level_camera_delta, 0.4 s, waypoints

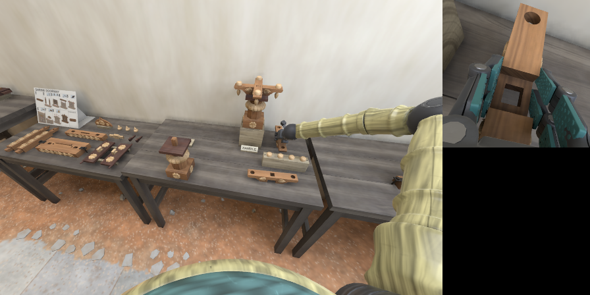R 390 670 864, 10 69 71, 99 1 -14, 44. Base. Head -11 41. Camera 737, 0 66 75, 100 0 0

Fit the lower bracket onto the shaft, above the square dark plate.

R499355500500500500490 B500500500
